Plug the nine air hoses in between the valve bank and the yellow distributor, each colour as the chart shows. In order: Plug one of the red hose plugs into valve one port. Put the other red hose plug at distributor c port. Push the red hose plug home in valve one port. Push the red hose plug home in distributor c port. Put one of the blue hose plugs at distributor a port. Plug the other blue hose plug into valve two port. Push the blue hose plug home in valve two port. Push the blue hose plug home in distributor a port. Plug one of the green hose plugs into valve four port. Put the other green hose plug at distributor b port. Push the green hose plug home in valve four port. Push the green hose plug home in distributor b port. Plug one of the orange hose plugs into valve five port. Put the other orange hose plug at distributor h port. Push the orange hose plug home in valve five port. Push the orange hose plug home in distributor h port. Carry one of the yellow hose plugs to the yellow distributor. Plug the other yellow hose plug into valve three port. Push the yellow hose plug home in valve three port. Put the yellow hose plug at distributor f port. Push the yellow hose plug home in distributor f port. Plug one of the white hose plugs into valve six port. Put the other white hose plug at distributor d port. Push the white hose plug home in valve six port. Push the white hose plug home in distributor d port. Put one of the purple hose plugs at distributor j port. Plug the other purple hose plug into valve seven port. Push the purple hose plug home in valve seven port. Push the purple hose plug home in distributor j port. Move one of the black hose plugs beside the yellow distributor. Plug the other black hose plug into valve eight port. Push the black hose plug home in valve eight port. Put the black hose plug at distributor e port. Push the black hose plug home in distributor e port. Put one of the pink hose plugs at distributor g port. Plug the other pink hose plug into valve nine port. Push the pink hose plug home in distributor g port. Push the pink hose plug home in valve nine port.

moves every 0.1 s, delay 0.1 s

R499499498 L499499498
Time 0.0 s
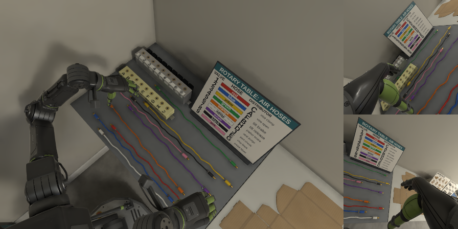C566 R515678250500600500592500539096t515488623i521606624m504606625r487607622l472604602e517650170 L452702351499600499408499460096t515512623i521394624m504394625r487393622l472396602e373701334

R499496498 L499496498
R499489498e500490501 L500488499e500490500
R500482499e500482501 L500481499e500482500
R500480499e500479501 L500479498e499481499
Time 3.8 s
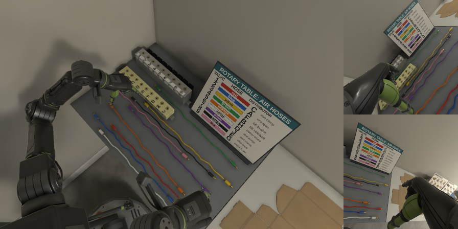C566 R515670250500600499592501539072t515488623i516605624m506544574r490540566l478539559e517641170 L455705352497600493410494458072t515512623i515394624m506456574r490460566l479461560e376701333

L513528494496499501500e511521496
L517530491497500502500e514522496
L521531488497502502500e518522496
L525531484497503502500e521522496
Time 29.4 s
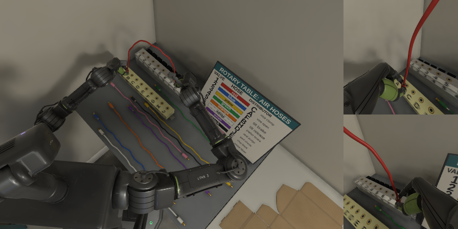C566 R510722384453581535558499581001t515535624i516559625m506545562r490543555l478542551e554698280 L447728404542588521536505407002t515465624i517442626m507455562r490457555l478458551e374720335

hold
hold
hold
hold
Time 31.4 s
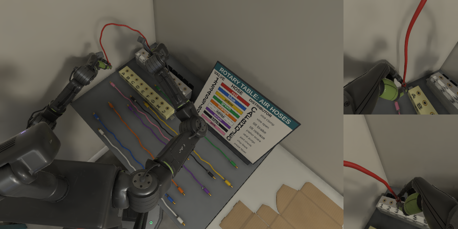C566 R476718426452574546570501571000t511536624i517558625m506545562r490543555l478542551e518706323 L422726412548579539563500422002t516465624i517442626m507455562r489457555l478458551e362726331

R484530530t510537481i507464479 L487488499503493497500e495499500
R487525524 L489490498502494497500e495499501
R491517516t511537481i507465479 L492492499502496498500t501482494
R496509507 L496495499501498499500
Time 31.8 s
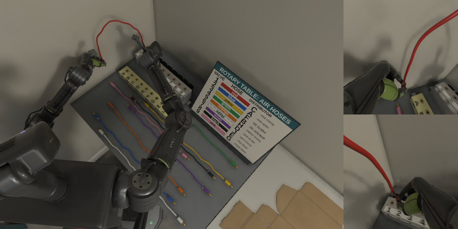C566 R469729438452575546570500571000t511537624i516558625m506545562r490543555l478542551e506707329 L417722412547575546570500429002t516465624i517442626m507455562r489457555l478458551e360726330

R500502501
Rt510534483i506467482
Rt510527488i505474487m500500499l500500499
Rt509519493i503482492r500501499
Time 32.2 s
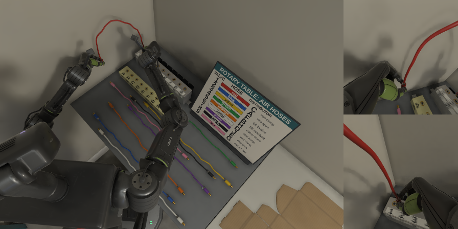C566 R469731440452574547570500571000t511536624i517558625m506545562r490543555l478542551e505707329 L416721412547574547571500429002t515465625i517442626m507455562r489457555l478458551e360726330

Rt508518493i502483493
R501499499t505518493
Rt502518493m500500501r500499501l501500501 L501499499
hold
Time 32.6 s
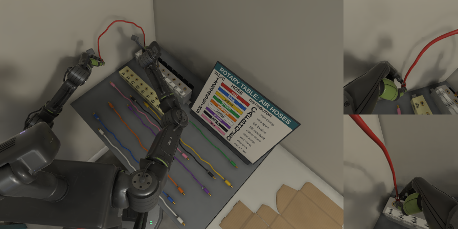C566 R469731440452574547570500571001t518536624i516559625m507545561r490544555l478542550e505707329 L416721413547574547571500429002t515465625i517442626m507455562r489457555l478458551e360726330

hold
hold
Rt500518494i503482493
hold
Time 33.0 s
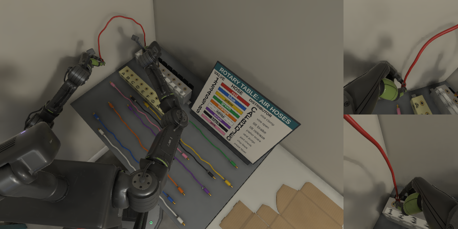C566 R469731440452574547570500571001t518536624i516559625m507545562r490543556l478542551e505707329 L416721413547574547571500429002t515465625i517442626m507455562r489457555l478458551e360726331

hold
hold
hold
hold
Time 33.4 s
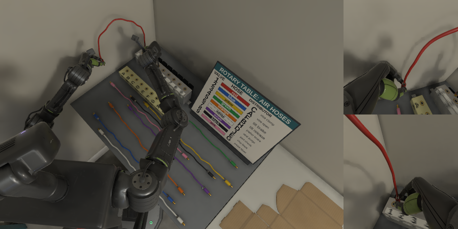C566 R469731440452574547570500571001t517535625i516559625m507545562r490543556l478542551e505707329 L416721413547574547571500429002t515465625i517442626m507455562r489457555l478458551e360726331

hold
Rt499518493
hold
hold
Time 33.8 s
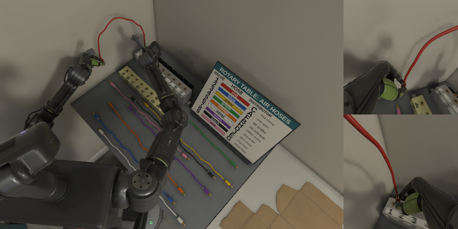C566 R469731440452574547570500571001t516536624i516559625m507545562r490543556l478542551e505707329 L416721413547574547571500429002t515465625i517442626m507455562r489457555l478458551e360726331

hold
hold
hold
hold
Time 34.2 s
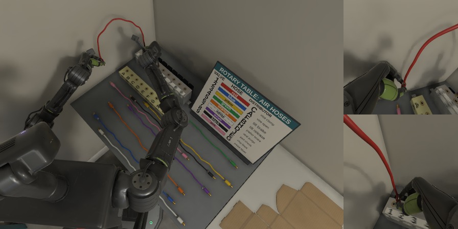C566 R469731440452574547570500571001t514536624i516559625m507545562r490543556l478542551e505707329 L416721413547574547571500429002t515465625i517442626m507455562r489457555l478458551e360726330

R496502503
R492505507499500501500
R490506509
R491505508499501501500
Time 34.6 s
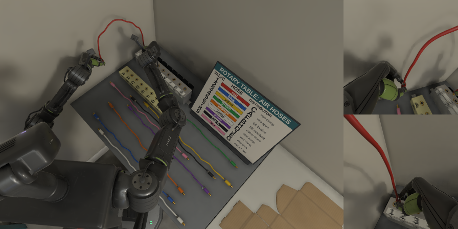C566 R467733442452574546570501571001t514536624i516559625m507545562r490543556l478542551e500706331 L416721413547574547571500429002t515465625i517442626m507455562r489457555l478458551e360726331

R493503505
R496501502
R499500499500500500500 L500498498
hold
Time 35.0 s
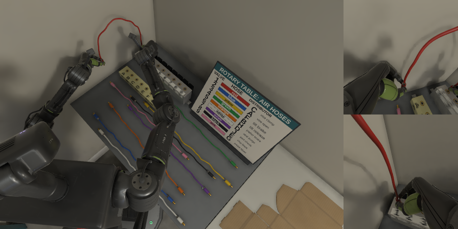C566 R465735445452574546571502571001t514536624i516559625m507545562r490543556l478542551e497705332 L416721413547574547571500429002t515465625i517442626m507455562r489457555l478458551e360726331

Rt503518494
hold
hold
hold
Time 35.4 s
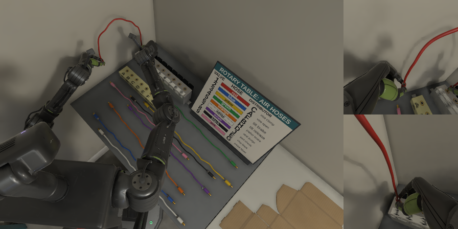C566 R465735444451574546571503571001t514535624i516559625m507545562r490543556l478542551e497705332 L416721412547574547571500429002t515465625i517442626m507455562r489457555l478458551e360726330

hold
R501500500
R502501501
R502502501
R501502500
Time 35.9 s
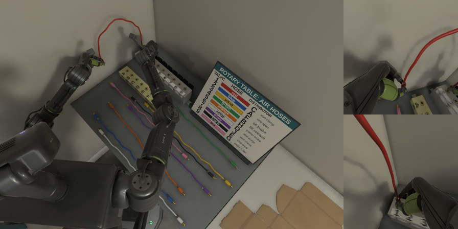C566 R465736445451574546571503571001t514535624i516559625m507545562r490543556l478542551e496705332 L416721412547574547571500429002t515465625i517442626m507455562r489457555l478458551e360726331

R501502500
R501502500
R501501499499500500500
Rt502520492i504480492
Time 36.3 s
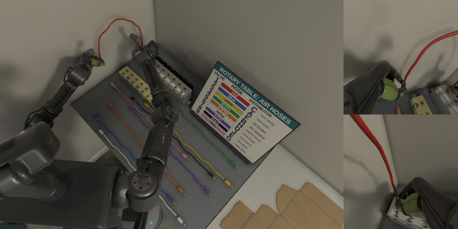C566 R465737446451574546570503571001t515535624i516558625m507545562r490543556l478542551e495705333 L416721412547574547571500429002t515465625i517442626m507455562r489457555l478458551e360726331

Rt501518493i503482493
Rt501520493i503480492
Rt502523491i503476489
Rt502527489i505473487
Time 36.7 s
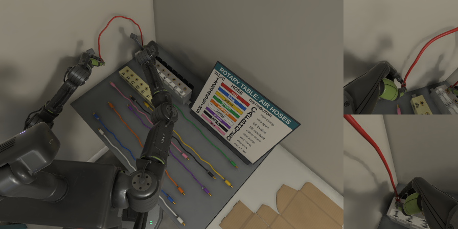C566 R466737446451575545570503571001t515536624i516559625m507545562r490543556l478542551e495704333 L416721412547574547571500429002t515465625i517442626m507455562r489457555l478458551e360726331

Rt503529487i506471486
Rt503532485i506468483 Lt503482493i502518493
Rt504534483i507466481
Rt504537481i508464479
